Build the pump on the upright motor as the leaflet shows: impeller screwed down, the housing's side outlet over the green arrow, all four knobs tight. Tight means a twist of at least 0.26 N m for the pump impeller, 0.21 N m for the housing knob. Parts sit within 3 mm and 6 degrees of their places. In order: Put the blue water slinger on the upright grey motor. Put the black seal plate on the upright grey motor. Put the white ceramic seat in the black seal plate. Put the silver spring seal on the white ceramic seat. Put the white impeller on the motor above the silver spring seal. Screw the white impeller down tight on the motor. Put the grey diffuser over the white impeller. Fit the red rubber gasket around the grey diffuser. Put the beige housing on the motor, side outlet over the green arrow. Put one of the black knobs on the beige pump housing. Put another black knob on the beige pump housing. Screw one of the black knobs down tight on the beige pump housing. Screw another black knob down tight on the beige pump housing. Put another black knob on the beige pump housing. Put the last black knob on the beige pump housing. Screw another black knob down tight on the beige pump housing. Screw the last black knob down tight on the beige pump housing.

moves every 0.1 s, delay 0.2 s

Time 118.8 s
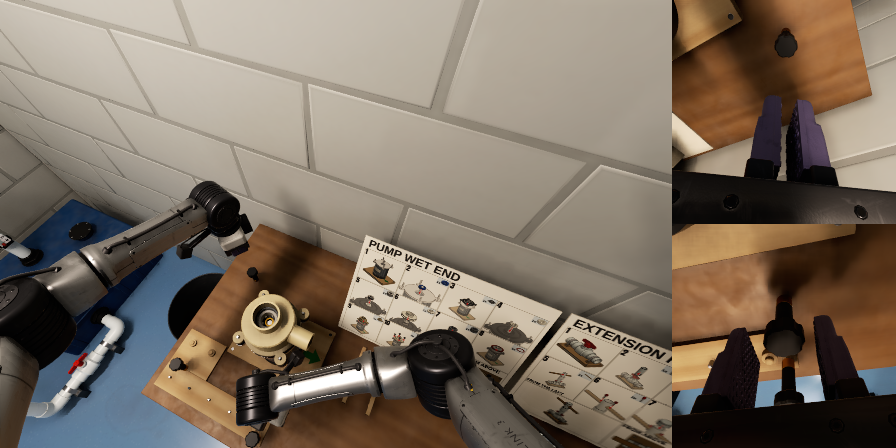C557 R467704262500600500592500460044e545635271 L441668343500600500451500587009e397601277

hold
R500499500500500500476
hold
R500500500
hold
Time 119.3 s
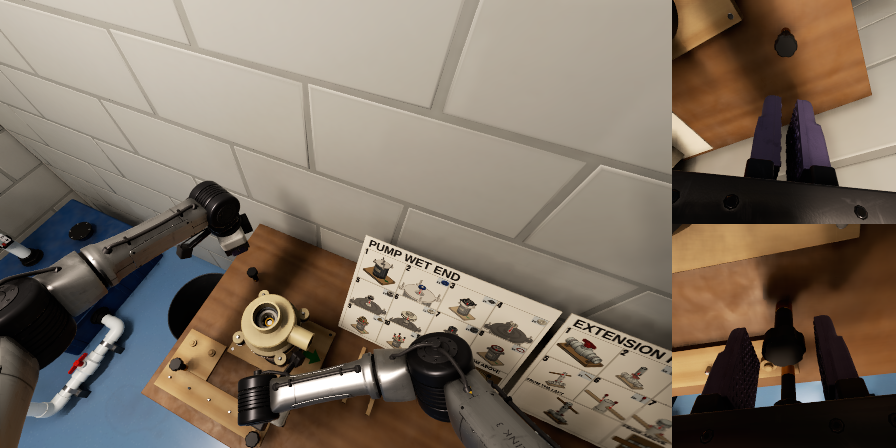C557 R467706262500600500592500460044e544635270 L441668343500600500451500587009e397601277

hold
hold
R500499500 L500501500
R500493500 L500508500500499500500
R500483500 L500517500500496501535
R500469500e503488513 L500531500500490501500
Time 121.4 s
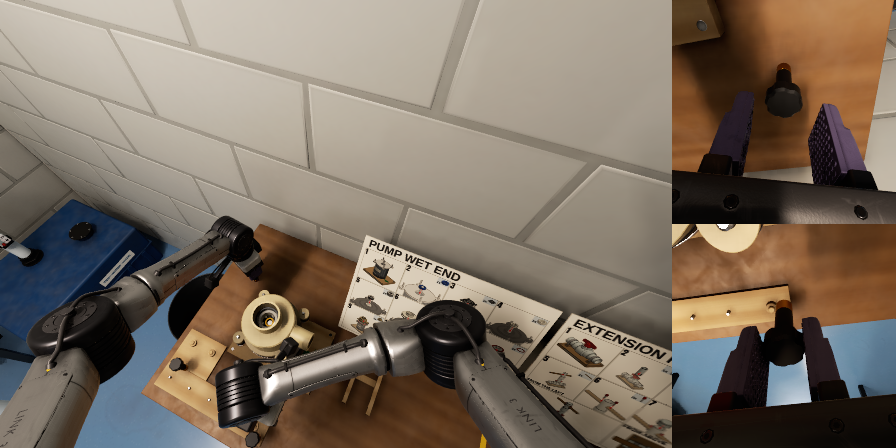C557 R467677262500600500593500464029e546625280 L440699344500600500428500569044e411616276

L500512500500500500476
hold
hold
hold
L499500500
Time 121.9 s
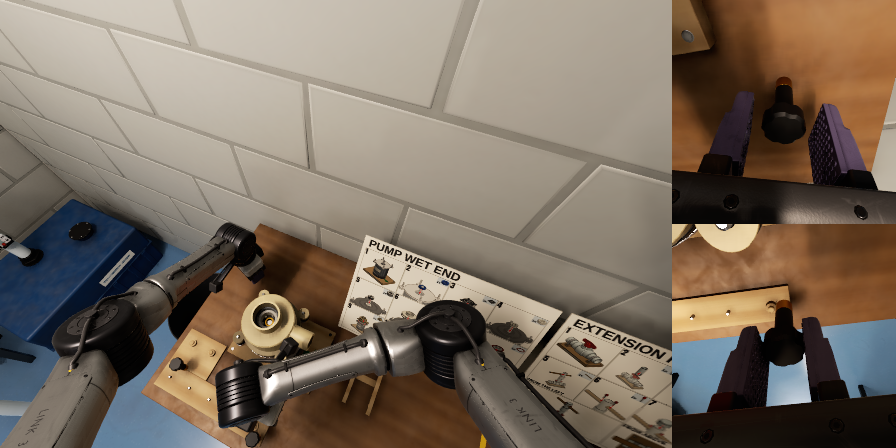C557 R467677262500600500593500464029e546625280 L440706344500600500427500569042e417619276

hold
R500499500 L500499500
R500493500500498500500 L500492500
R500486500500494500500 L500483499500501500500
R500476501500483500500 L502468497500504500500e474482501
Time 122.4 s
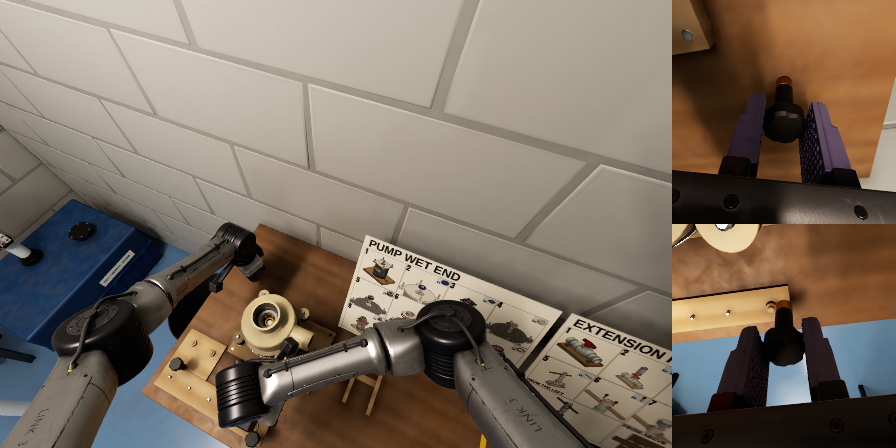C557 R467676262500600500593500464029e546625280 L440705344500600500427500569029e416619276

R500468502500472500500 L505456493500507500500
R500462505500464500500 L509449487500510500500
R501462506500460500500e497463520 L512450481499513500500
R503463510500459500500 L514451477499515500500
R505465516500459499500 L515452476499515500500
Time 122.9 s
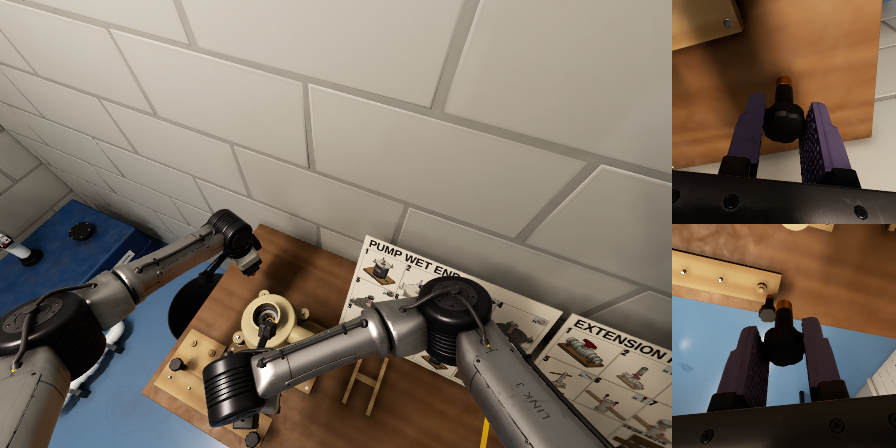C557 R467661263500600500600500507029e545615286 L443685340500600501435499576029e403611276

R507475524500459499500 L516453474499515500500
R510487531500460500500 L518454473499515500500
R511502534499466500500 L518454473500515500500e487478500
R510512531500474500500 L519458472500514500500e490479501
R505517519500486500500 L518472471499511500500
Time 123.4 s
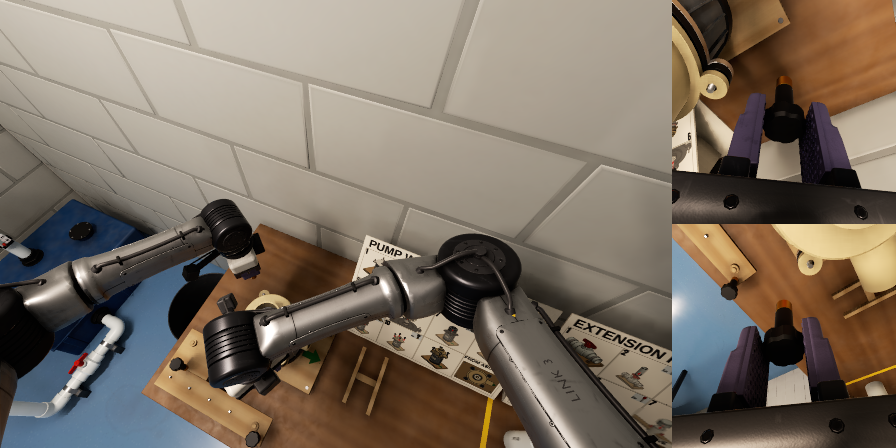C557 R470649274500600500570500571029e548598294 L451661327499600501458499591029e392600274

R502516507501495500500 L517491473499508500500
R501511500 L511507482499505500500
R500504499500500500500 L504515494
L501512500
hold
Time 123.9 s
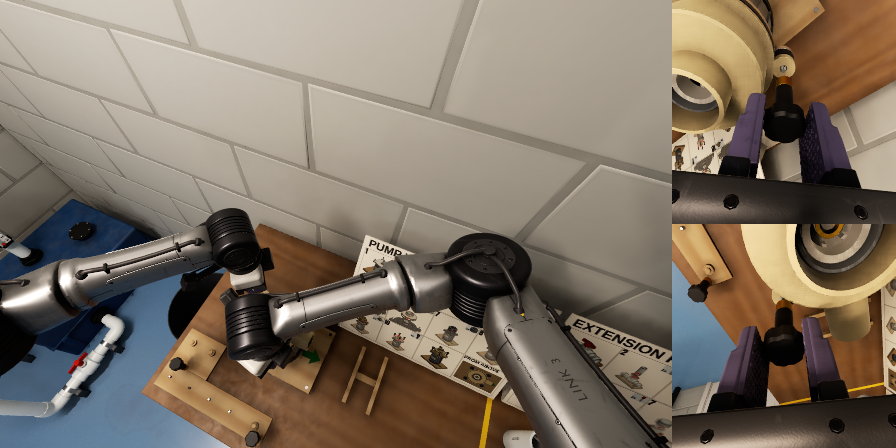C557 R472656281500600500556500583029e552598295 L459654315499600501472499596029e389596274

R500500500 L500500500
hold
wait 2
R500506500 L500505501500500499500
R501511500 L500510501
R501511500 L500511500
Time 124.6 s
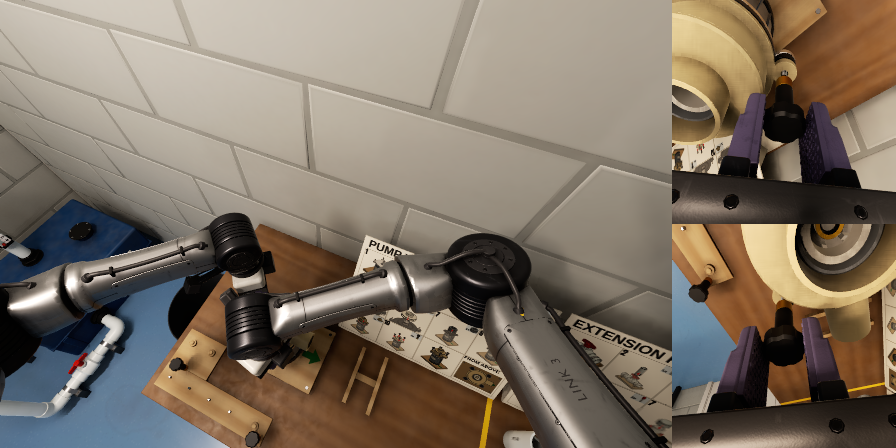C557 R472656281500600500556500583029e552599295 L459656315500600500472499596029e390597274

R500507500 L501508499
L500504500
R500502500
hold
hold
R500502500500523500500 L500501500500523500500
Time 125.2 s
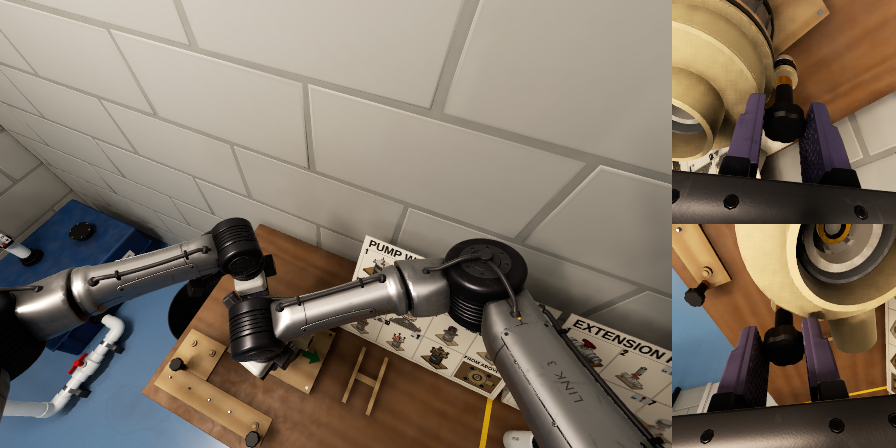C557 R472660281500600500556500583029e552601294 L459660315500600500472500596029e390599273

R500502500500546500500e502513495 L500501500500546500500
R500502500500558500500 L500501500500557500500
R500502500500558500500 L500501501500558500500
R500502500499559500500e502519492 L500501501501559500500e500489505
R500502500499559500500 L500501501501558500500
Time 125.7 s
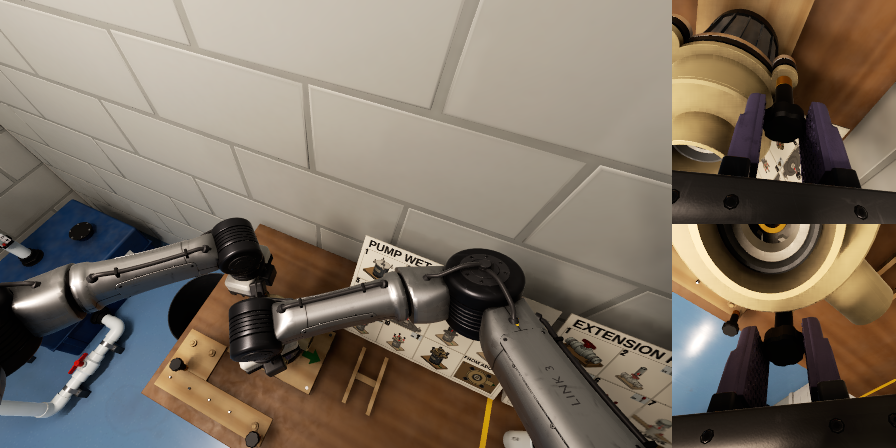C557 R472660281500600500594500535029e553605292 L459660315500600500533500594029e390597274

R500502500500559500500 L500501501501559500500
R500502500500555500515 L500501501501555500514
R500502500499537500509 L500501501500536500508
R500501500499513500500 L500501501500513500500
R500501500500483500500e500492504 L501501501501488500500
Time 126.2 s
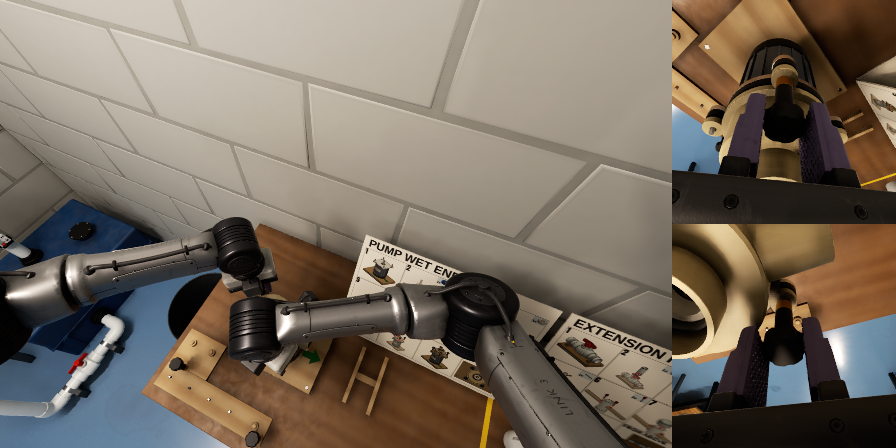C557 R472659281500600500581500441029e554615288 L459659315500600500597500523029e390592276

R500500501500460500500 L501500501501470500500
R500500501500449500500 L500499500500461500500
R500500500500447500500e499480510 L499500500500460500500e499504498
R500499499500446501500 L500501500500460500500
R500499500500446500500 L501500501500460500500
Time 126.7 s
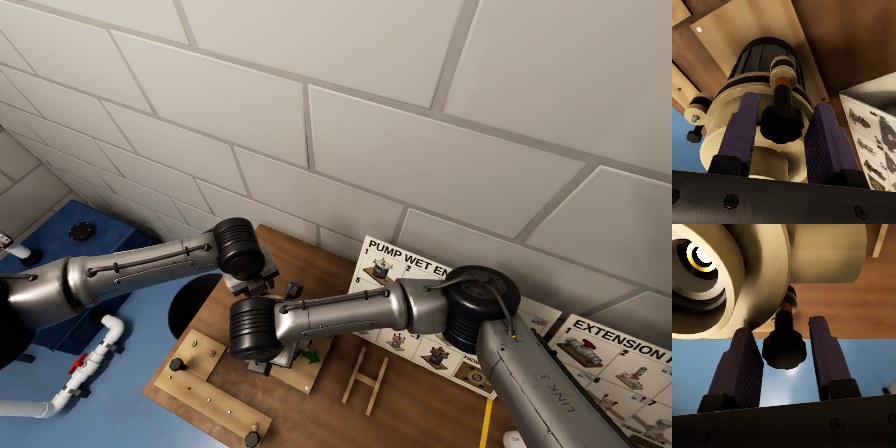C557 R472660281500600499599499487038e553612289 L459660315500600500582500557037e390593275

R500500500500446500500 L501500500500460500500
R500500500500446500500 L500500499500459500500
R500500500500447500500e497482507 L499500500500459500500
R500500500500447500500 L500500500500460500500e499504498
R500500501500446500500 L500500500500460500500
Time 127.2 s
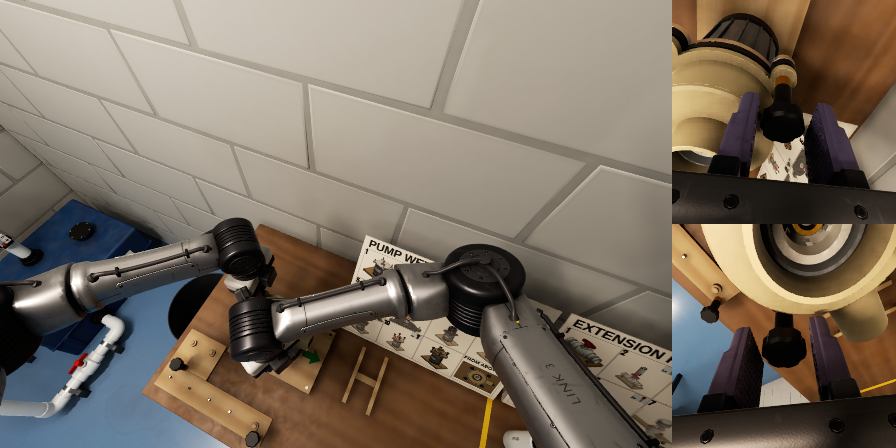C557 R472660281500600500567500574038e552603293 L459660315500600500524500597037e390597274

R500500500500446500500 L500500500500460500500
R500500500500446500500 L500501500500460500500
R500499500500450500482 L500500500500462500483
R500500500500467500500 L500500500500475499500
R500500500500490500500 L500501500500493499500
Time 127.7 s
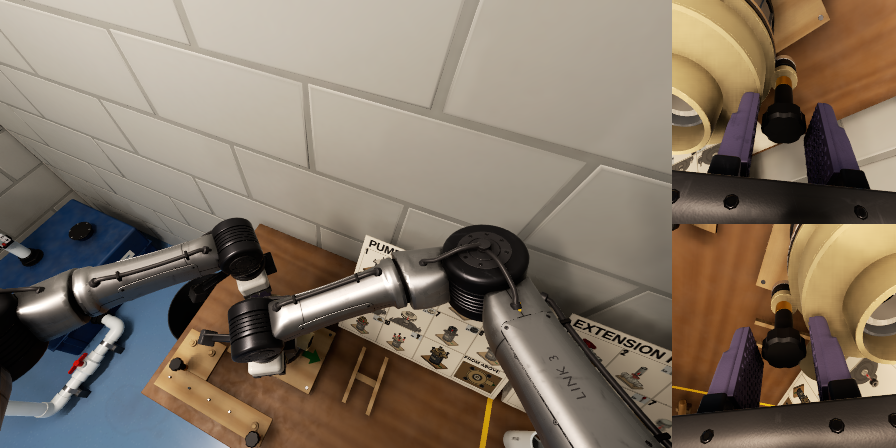C557 R472660281500600500478500597038e550595296 L459660316500600500454500589037e390600273

R500501500500520500500e499503499 L500500500500520500500
R500500500500544500500 L500500500500544501500
R500500500500556500500 L500500500500556500500e499487505
R500500500500558500500 L500500500500559500500
R500500500500558500500e504515495 L500500500501558500500
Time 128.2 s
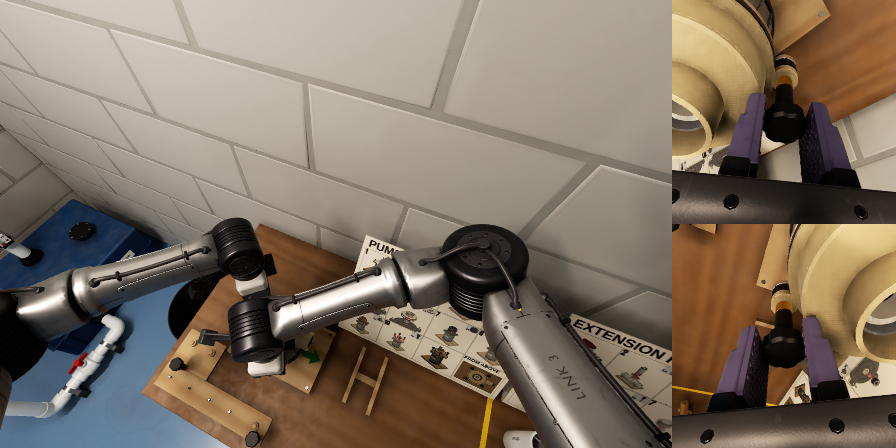C557 R472660281500600500499500600029e550595296 L459660315500600500478500597029e390600273

R500500500500558500500 L500500501501558500500
R500500500500558500500 L500500501501558500500
R500500500500558500500e504517494 L500500501501558500500
R500500500499558500500 L500500501501558500500
R500500500500558500500 L500500501501558500500e501490504
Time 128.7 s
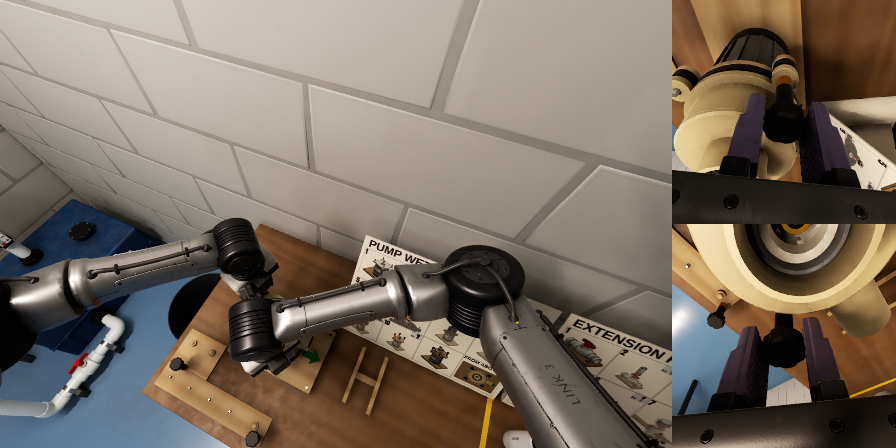C557 R472660281500600500586500552029e552604293 L459660315500600500573500568029e390595275

R500500500500559500500 L500500502501559500500
R500500500500558500500 L500500502501558500500
R500500500500558500500e502519490 L501500502501558499500
R500500500500554501514 L501500502501555499515
R500500500500536501508 L501500501501536499508
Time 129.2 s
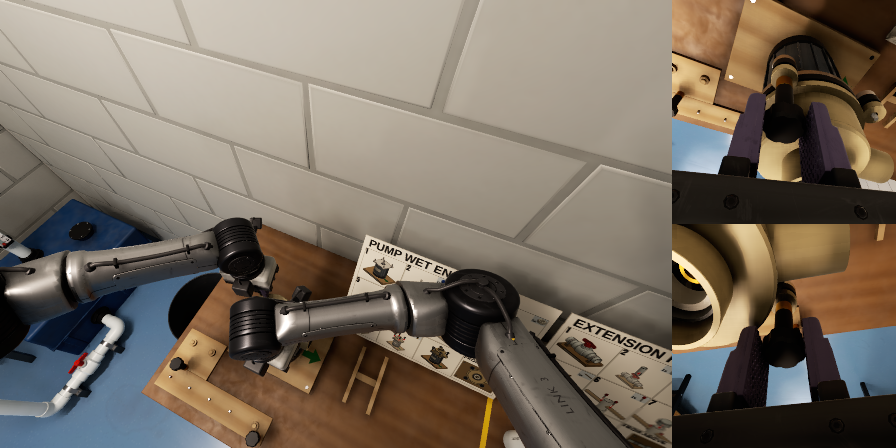C557 R472660281500600500588499452029e553613288 L459660315500600500596500471029e391590277

R500500500499512500500 L501500501501512499500
R500500500500480500500 L501500501500481500500e500500500
R500500501500456500500 L501500501500456500500
R500500500500444500500e500478512 L500499501500444500500
R500500500500442500500 L500500500500442500500
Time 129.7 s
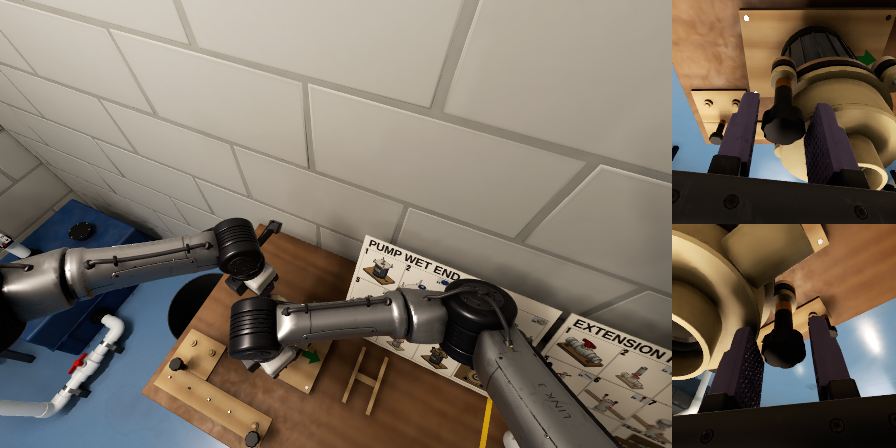C557 R472660281500600500575500434037e554617286 L459660315500600500587500451037e391588278

R500499500500442501500 L500500500500441500500
R500500500500442500500 L500501499500442500500
R500500500500442500500e497479509 L500500500500442500500e498507497
R500500500500442500500 L500500500500442500500
R500499501500442500500 L500500501500442500500
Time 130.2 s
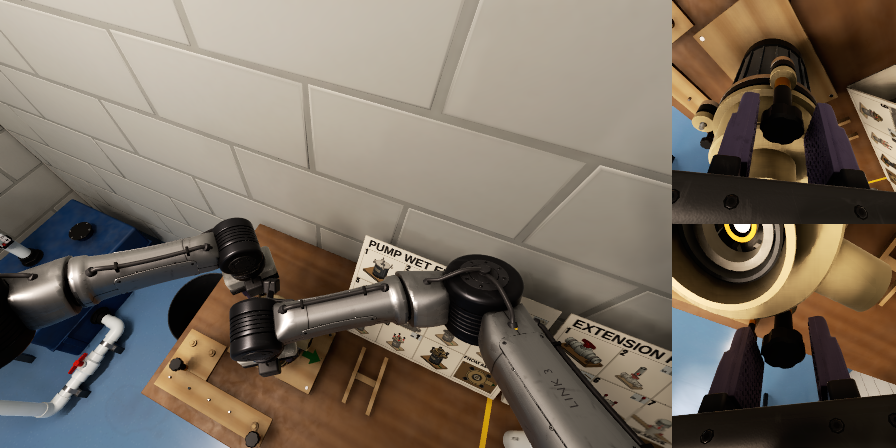C557 R472660281500600500595500532037e553608291 L459660315500600500586500550037e390593276

R500500500500442500500 L501500500500442500500
R500500500500442500500 L500500499500442500500e499509496
R500500500500442500500 L500500500500442500500
R500499500500442500500e495482505 L500500500500442500500
R500500500500445500483 L500500500500445500483
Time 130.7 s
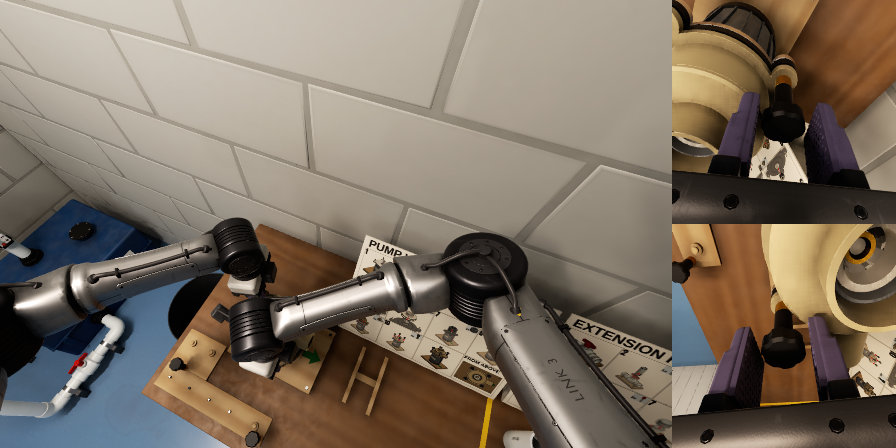C557 R472660281500600500521500598037e551598295 L459660315500600500500500600037e390597274

R500500500500464500500 L500501500500464500500
R500501500500489500500 L500501500500489500500
R500500500500520500500 L500500500500520500500e500494503
R500500500500544500500 L500499500500544500500
R500500500500555500500e504512497 L500500500500555500500
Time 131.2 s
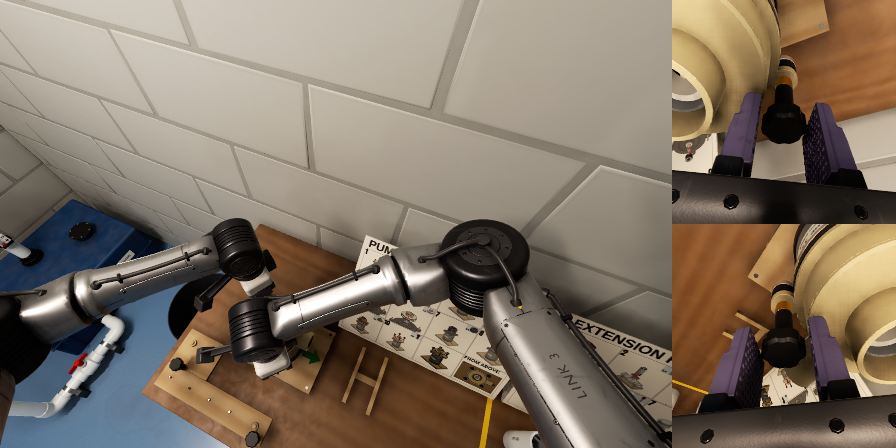C557 R472660281500600500463500593033e550593296 L459660315500600500445500583030e391602272

R500500500500558500500 L500500500500558500500
R500500500500558500500 L500500500500558500500
R500500500499558500500 L500500501500558500500e499488504
R500500500499558500500 L500499501500558500500
R500500500499558500500 L500499501501558500500
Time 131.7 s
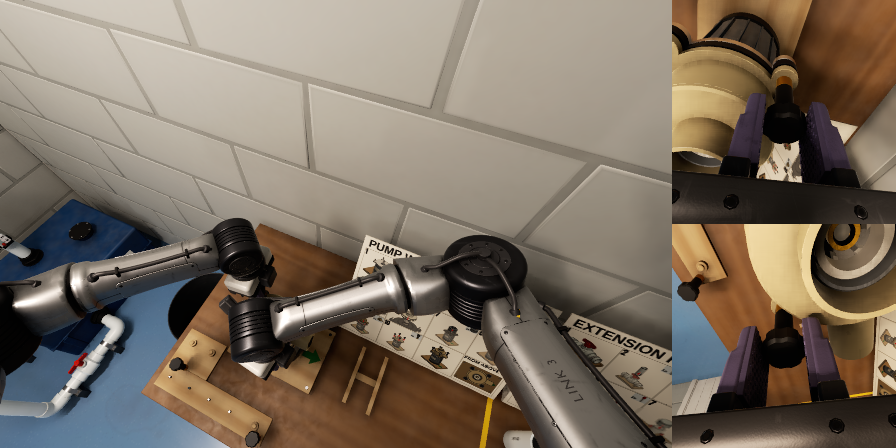C557 R472660281500600500557500582029e551599294 L459660315500600500539500592029e390597274

R500500500500558500500e503516493 L500499501501558500500
R500500500500558500500 L500499501501558500500
R500500500499558500500 L500499501500558500500
R500499500499558500500 L500499502501558500500
R500499500500558500500e502519490 L501499502501558500500e501489504
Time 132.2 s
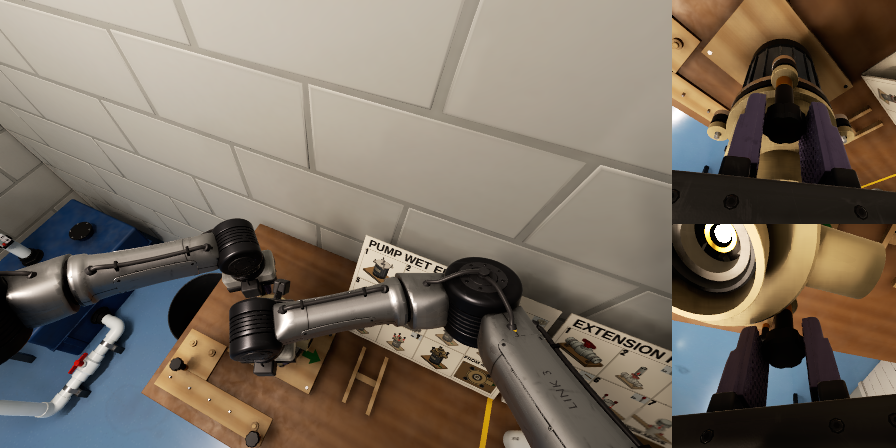C557 R472660281500600500600500492029e553609291 L459660315500600500599500513029e391592276

R500499500500554500515 L501499502501554500514
R500499500500536500508 L501499501500536500509
R500499500500516500500 L501499501500516500500
hold
hold
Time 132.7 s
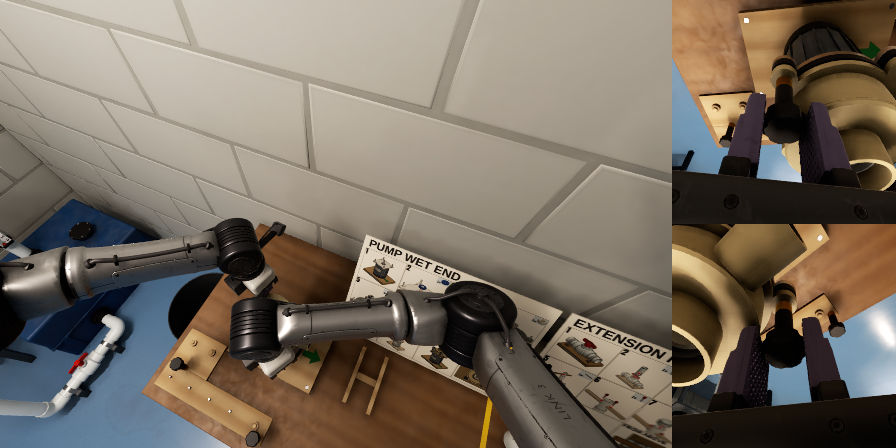C557 R472660281500600500560500420029e554618286 L459660315500600500576500435029e391588278

hold
hold
hold
hold
R500500500500477500500 L500500500501477499500
R500499500500453500500e500480512 L499500500501454499500
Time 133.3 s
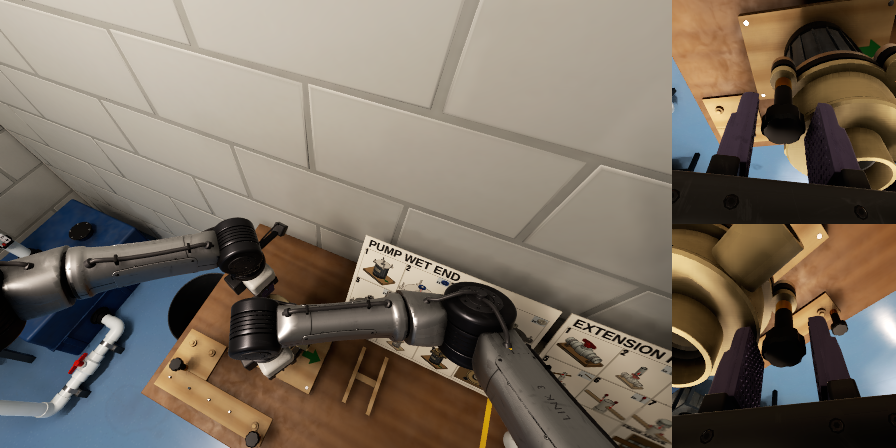C557 R472660281500600500559500419037e554619285 L459660315500600500575500434038e391587278

R500499501500442500500 L499500500500443500500
R500499501500442500500 L500500500499442500500e500506498
R500500499500442500500 L501500500500441500500
R500500499500442500500 L500500500500442500500
R500500500500441500500e498480509 L500500500500442500500
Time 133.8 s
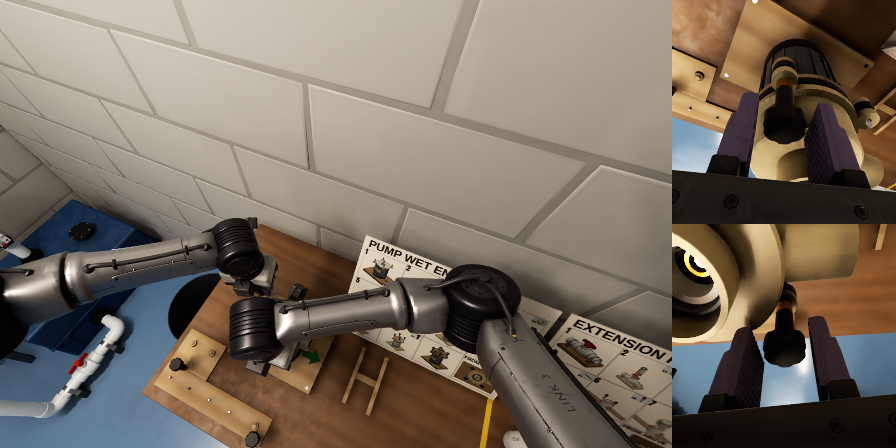C557 R472660281500600500598500480037e553611290 L459660316500600500600500500038e390591276

R500500501499441500500 L500500500500442500500
R500499501499442500500 L500500500500442500500
R500500500500443500500 L500500500500442500500e500508497
R500500499500442500500 L500500499500441500500
R500500500500442500500e496481506 L500500500500442500500
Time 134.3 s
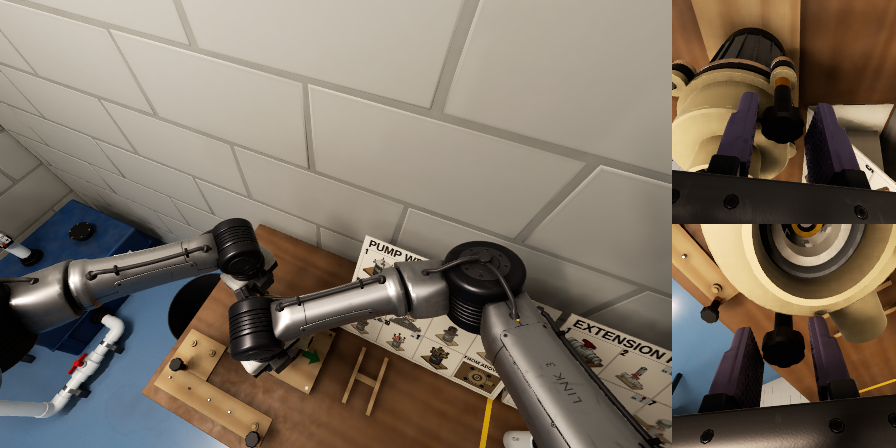C557 R472660281500600499567500575037e552601294 L459660316500600501550499586038e390596275

R500500500500442500500 L500500500500442500500
R500499500500446500483 L500500500500446500482
R500500500500464500500 L500500500500464500500e500504498
R500500500500488500500 L501501500500489500500
R500500500500520500500 L500500500500520500500
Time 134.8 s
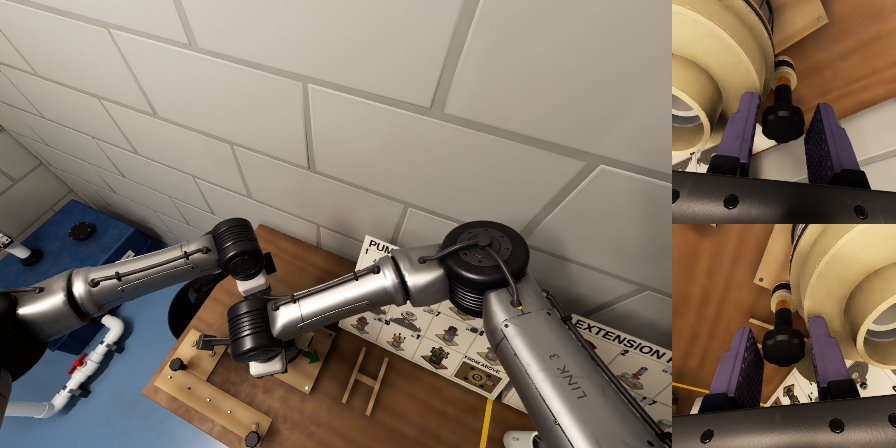C557 R472660281500600500471500596037e550593296 L459660315499600500452499588038e390601273

R500500500500544500500 L500501500500544500500
R500500500500556500500e506513497 L500501500500556500500
R500500500500558500500 L500500500500558500500
R500500500500559500500 L500500500500558500500
R500500500500559500500 L500500500500558500500e500487505
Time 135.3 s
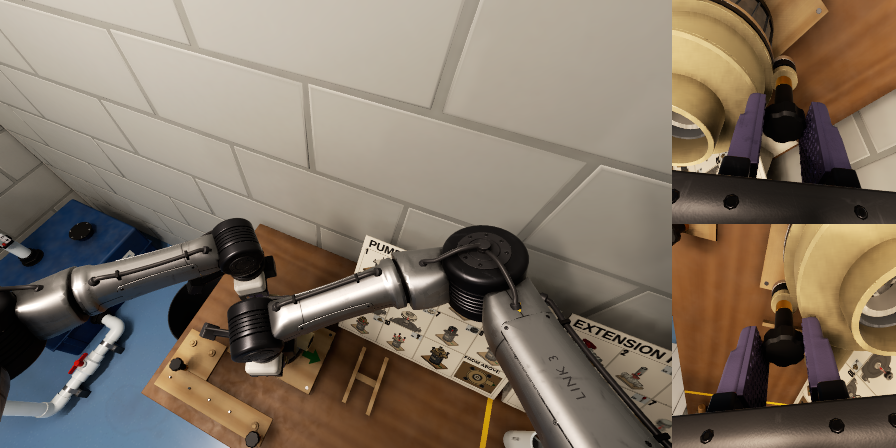C557 R472660281500600500508500600029e550596296 L459660315500600500488500599029e390598274

R500500500500558500500 L500500500500558500500
R500500500500558500500e504516494 L500500501500558500500
R500500500500558500500 L500500501501559500500
R500500500500558500500 L500500501501558500500
R500500500500558500500e503519491 L500500501501558500500
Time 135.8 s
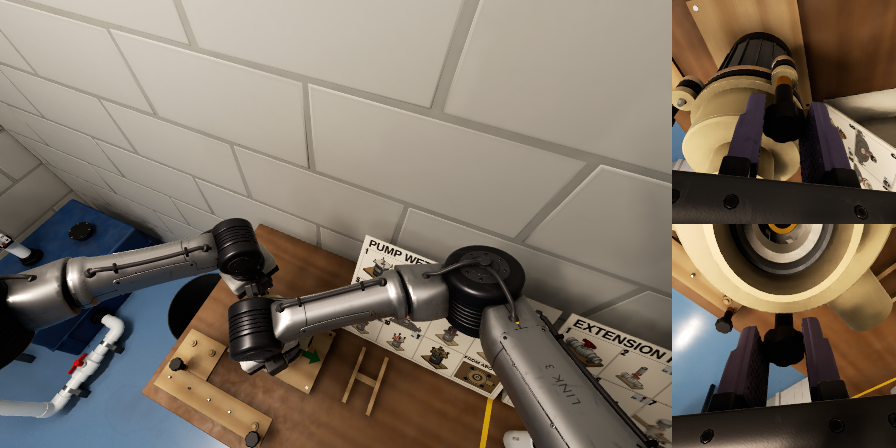C557 R472660281500600500591500542029e552604293 L459660315500600500580500560029e390593276

R500500500500558500500 L500500501501558500500
R500500500500558501500 L500500501501558500500
R500500500500555501515e502519489 L500500501501555500514e502490504
R500500500500536500509 L500500501501536500508
R500500500500512500500 L500500501500512500500
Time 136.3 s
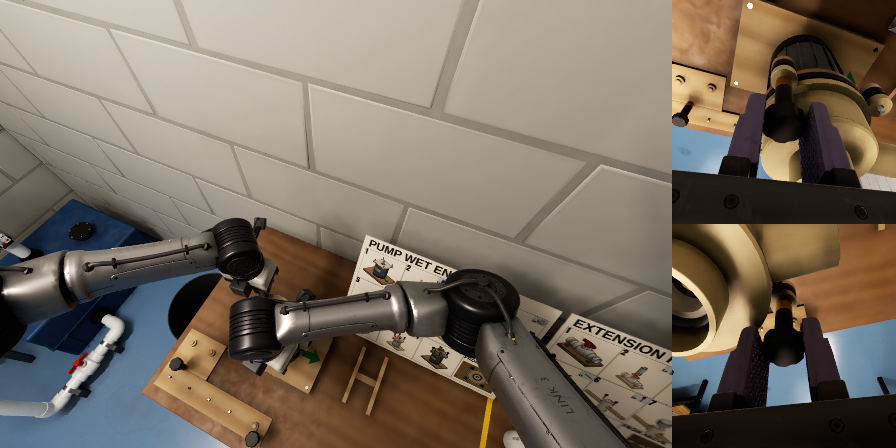C557 R472660281500600500582500443029e554615288 L459660315501600500592500462029e391589277

R500500500500480501500 L500500501500481500500
R500500500500456501500 L500500501500456500500
R500500500500444500500e499478512 L500500500500444500500
R500500500500442500500 L500500499500442500500
R500500500500442500500 L500500500500442500500
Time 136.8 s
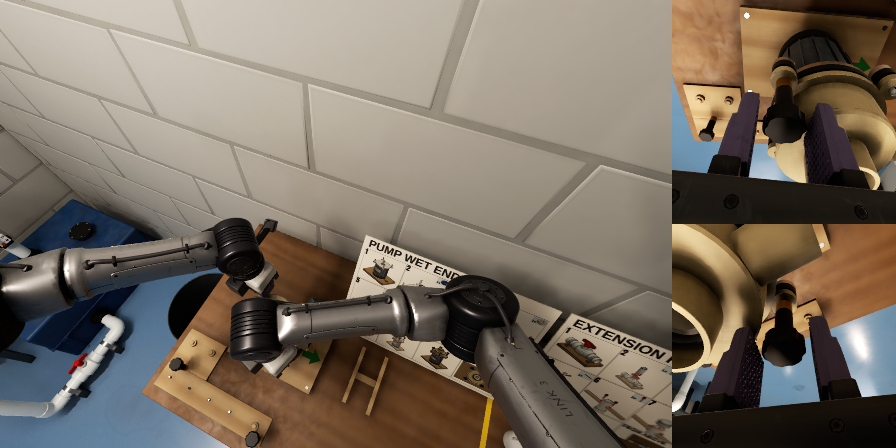C557 R472660281499600500582500442038e554615287 L459660316501600500592499460037e391589277

R500500500500442500500 L500501500500442500500
R500499500500442500500e496480509 L500500500500442500500e500507498
R500499500500442500500 L500500499500441500500
R500500500500442500500 L500499500500441500500
R500500500500442500500 L500500500500442500500
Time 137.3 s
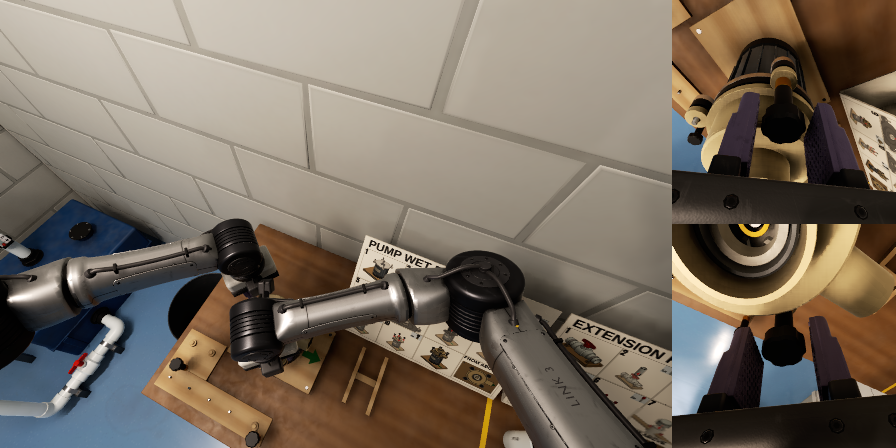C557 R472660281500600500591500541038e553605293 L459660315500600501581499559037e390593275

R500500500500442500500e495481506 L500501500499442500500e501508497
R500500501500441500500 L500500500499442500500
R500500501500442500500 L500500500500442500500
R500500500500445500482 L500501500500445500483
R500500499500464500500 L500501500500465500500
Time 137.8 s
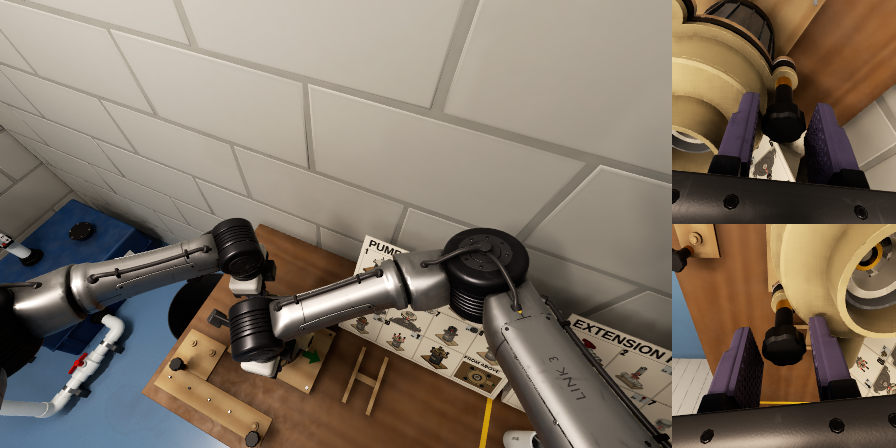C557 R472660281500600500511500599038e551595296 L459660315500600500490500599037e390598274

R500500500500488500500 L500500500500488500500
R500500500500520500500 L500500500500519500500
R500500500500544500500e502509498 L500500500500544500500e499490504
R500500500500556500500 L500500500500556500500
R500500500500558500500 L500500500500558500500
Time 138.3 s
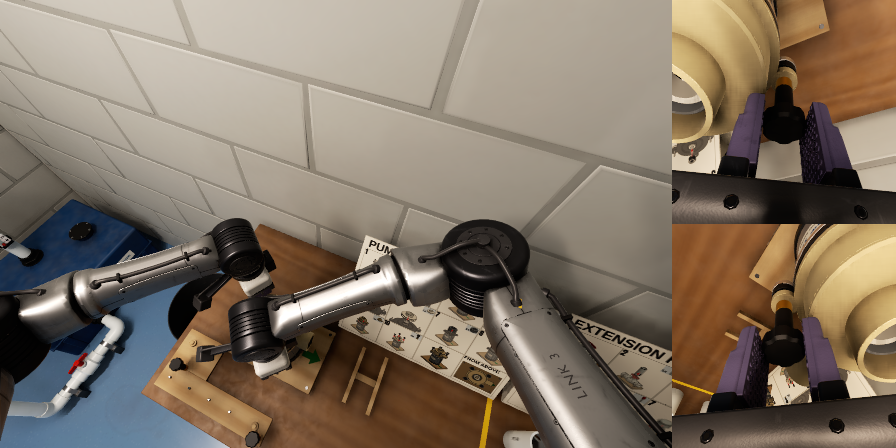C557 R472660281500600500469500595029e550593296 L459660315500600500450500587029e390601273

R500500500500559500500 L500500500500559500500
R500500500500559500500e503515495 L500500500501559500500e500488505
R500500500500558500500 L500500500501558500500
R500500500500558500500 L500500500501558500500
R500500500500558500500 L500500500501558500500
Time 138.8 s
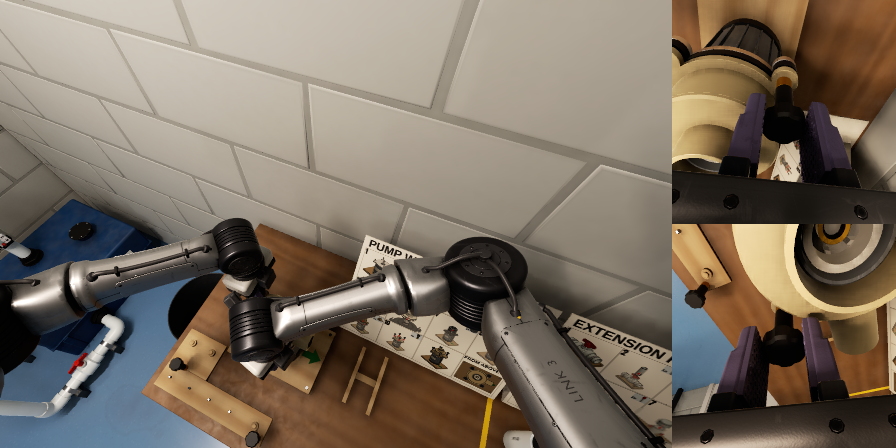C557 R472660281500600500566500576029e552601294 L459660315500600500549500587029e390595275

R500500500499558500500e503517492 L500500500501558500500
R500500500499558500500 L500500500500558500500
R500500500500558500500 L500500500500558500500
R500500500500558500500e502520490 L500500500500558500500
R500500500500555500514 L500500500500555500515e500490503
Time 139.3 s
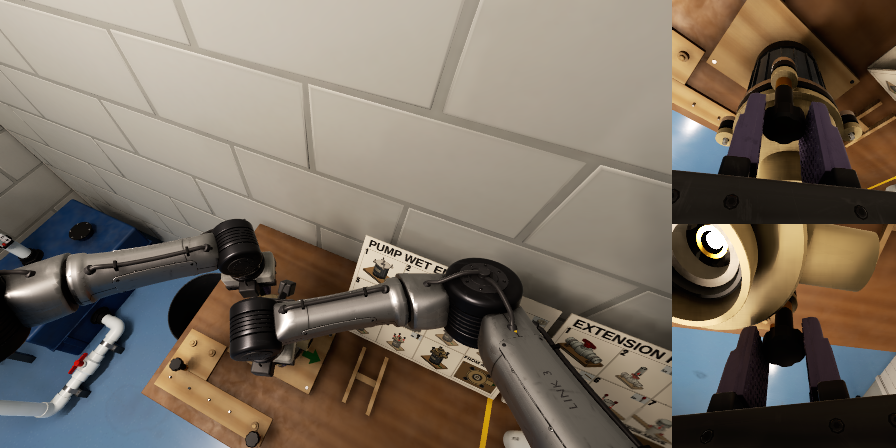C557 R472660281500600499598500482029e553610290 L459660315500600501600500502029e391591276

R500500500500536500508 L500500500500536500508
R500499500500512500500 L500500500500512500500
R500499500500480500500 L500500500500480500500
R500500500500456500500 L500500500500456500500
R500500500500444500500e500479512 L500500501500444500500
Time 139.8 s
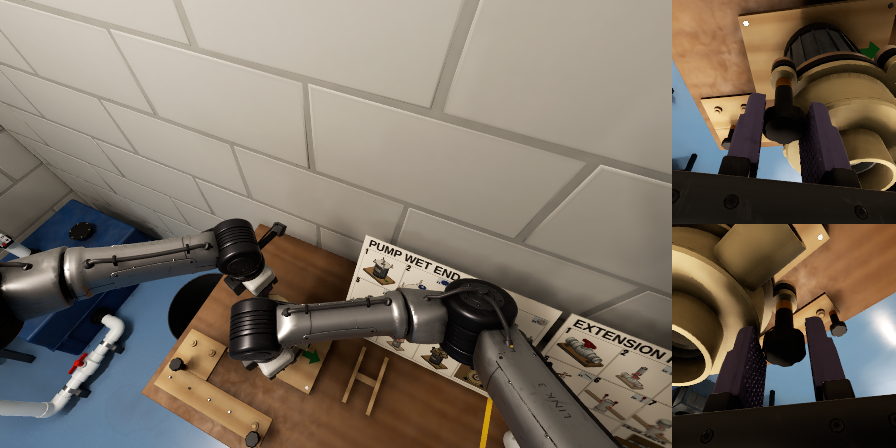C557 R472660281500600500561500421037e554617286 L459660315501600500576500435031e391587278

R500500500500442500500 L500500500500442500500
R500500500500442500500 L500499500500442500500e500506498
R500500500499442500500 L500500500500442500500
R500500500499442500500 L500500501500442500500
R500500500500442500500e497481508 L500500500500442500500
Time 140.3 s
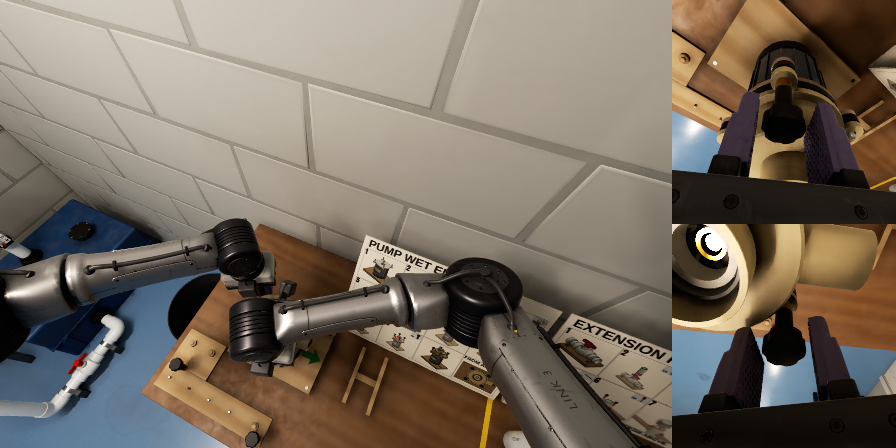C557 R472660281500600500600500500037e553608291 L459660315500600501598500521037e390591276

R500500500500441500500 L500500499500441500500
R500500500500442500500 L500500500500442500500e500508497
R500500500500443500500 L500500500500443500500
R500500500500442500500 L500500500500442500500
R500500500500441500500e496482505 L500501499500441500500
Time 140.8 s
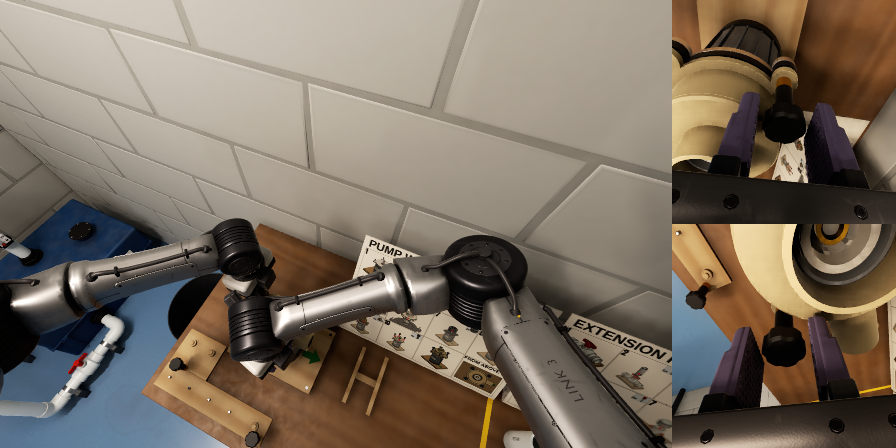C557 R472660281500600500550500587037e551599295 L459660315500600500531500595037e390596274

R500500500500445500483 L500500500500446500483
R500499500500464500500 L500500500500464500500
R500500500500485500500 L500500500500484499500
hold
L500500501500500500500
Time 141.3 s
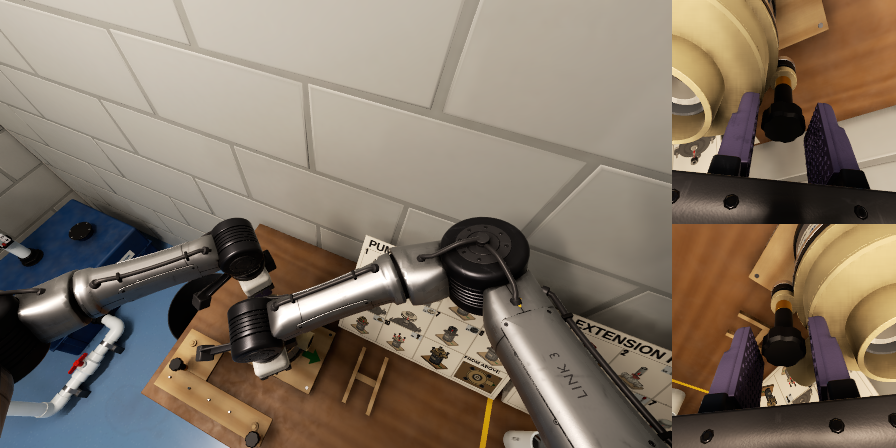C557 R472660281500600500461500592037e549591297 L459660315499600500443500582037e390601272

hold
hold
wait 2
R500500500500523500500 L501500501500523500500e500492504
R500500500500546500500 L501500501500547500500
R500500500500558501500 L501500501500558500500
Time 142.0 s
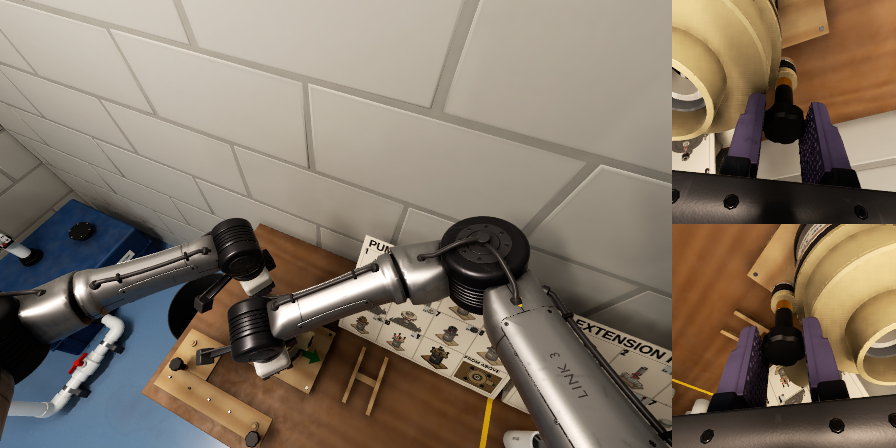C557 R472660281500600500458500591029e549591297 L459660315500600500440500580029e390601272

R500500500500558501500e505514496 L501500501501559500500
R500500500500558500500 L501500501501559500500
R500500500499558500500 L501500501500559500500
R500500500499559500500 L501500501500558500500
R500500500500558500500 L501500500500558500500e500489504
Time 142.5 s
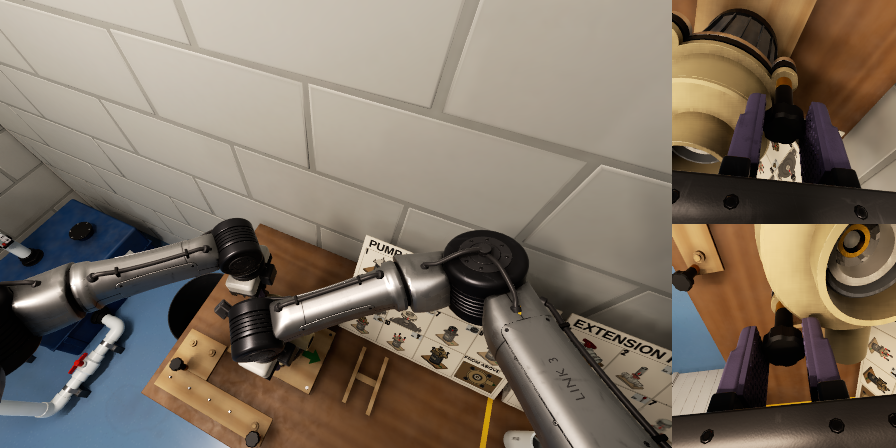C557 R472660281500600500548500588029e551598295 L459660315500600500529500596029e390596274

R500500500500558501500 L501500500500559500500
R500500500500558501500e503517493 L501500500500559500500
R500500500500558501500 L501500500500558500500
R500500500500559501500 L501500500500558499500
R500500500500558501500e502520489 L501500500500558499500e501489504
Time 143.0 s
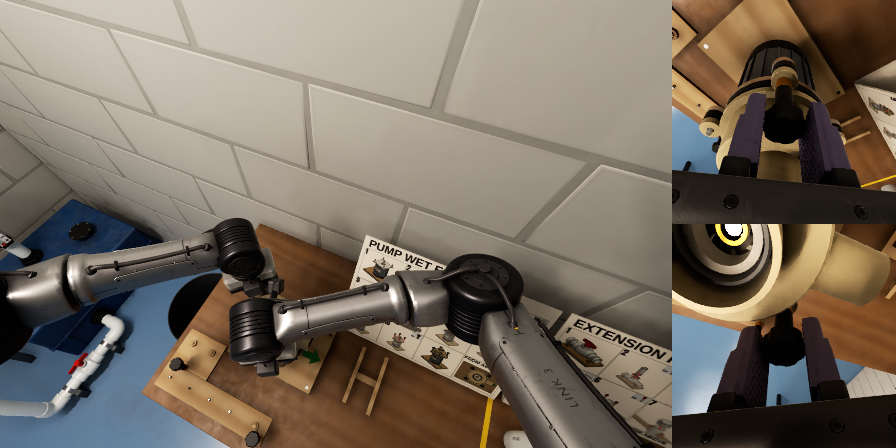C557 R472660281500600500600500503029e553608291 L459660315500600500597500523029e391591276

R500500500500554501514 L501500500500555500515
R500500500500536500509 L501499500500536500509
R500500500500512500500 L501499500500511499500
R500500500500480501500 L501499500500480499500
R501500500500456501500e501482510 L500500500500456500500
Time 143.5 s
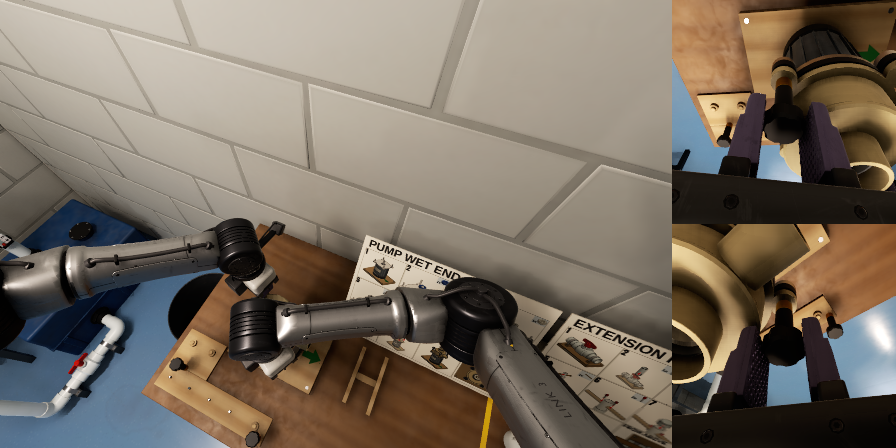C557 R472660281500600500562500421029e554617286 L459660315500600500577500436029e391587278

R501499500500444500500 L499501500500444500500
R500500500500442500500 L499500501500442500500
R499500500500442500500 L500500500500442500500
R500500500500442500500e497479510 L500500500500442500500e500507498
R500500500500442500500 L500500500500442500500
